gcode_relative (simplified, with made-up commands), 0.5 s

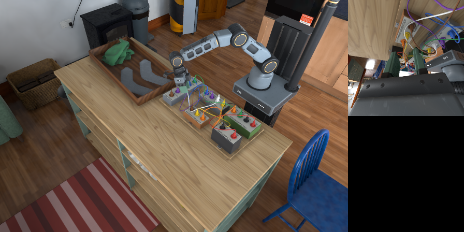R 548 -181 236, -12 31 -94, -84 -54 -7, 34. Base. Camera 1293 561 1171, -45 -50 -74, -75 66 1

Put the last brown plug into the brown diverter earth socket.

G91 G1 X30.4 Y-2.2 Z78.2 A-11.4 B-16.5 C3.2 S33.9
